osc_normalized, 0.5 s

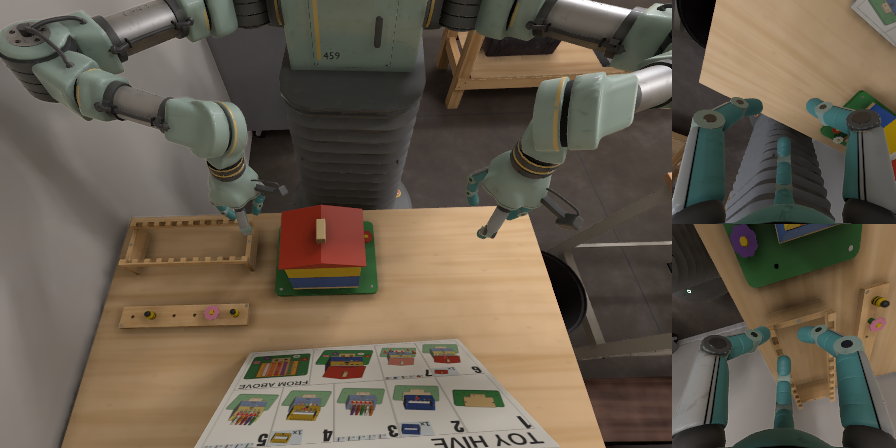R 422 -208 108, 9 -7 -99, 76 -63 12, 37, tips 0 -26 147, 23 13 147, -23 13 147. L 436 261 189, 0 1 -100, 92 -40 0, 57, tips 0 37 147, 31 -18 146, -32 -18 147. Base. Camera 734 23 705, -46 -6 -89, -7 100 -3

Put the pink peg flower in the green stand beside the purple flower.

[0.170, -0.095, 0.006, 0.020, 0.032, -0.575, 0.48, 0.000, 0.000, 0.000, 0.000, 0.000, 0.000, 0.000, 0.000, 0.000, 0.000, 0.000, 0.000, 0.000, 0.000, 0.000, 0.20, 0.000, 0.000, 0.000, 0.000, 0.000, 0.000, 0.000, 0.000, 0.000, 0.000, 0.000, 0.000]
